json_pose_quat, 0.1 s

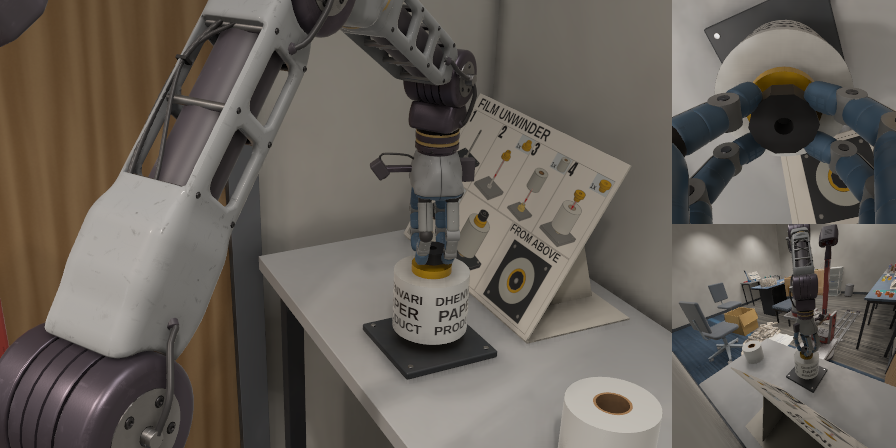R 818 354 159, 0 0 -100, 35 94 0, 25, tips 19 -21 146, 18 21 146, -18 21 146, -18 -20 146. Base. Camera 251 -612 691, 36 84 -41, 92 -40 0
{"arm": {"position": [0.818, 0.354, 0.159], "rotation": [0.001, 0.176, 0.984, 0.000], "gripper": 0.025, "thumb": [0.019, -0.021, 0.146], "index": [0.018, 0.021, 0.146], "middle": [-0.018, 0.021, 0.146], "ring": [-0.018, -0.020, 0.146]}, "base": [0.000, 0.000, 0.000]}

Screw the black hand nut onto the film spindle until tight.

{"arm": {"position": [0.818, 0.354, 0.160], "rotation": [0.001, 0.445, 0.896, -0.001], "gripper": 0.011, "thumb": [0.018, -0.016, 0.144], "index": [0.018, 0.013, 0.143], "middle": [-0.018, 0.012, 0.143], "ring": [-0.018, -0.010, 0.142]}}
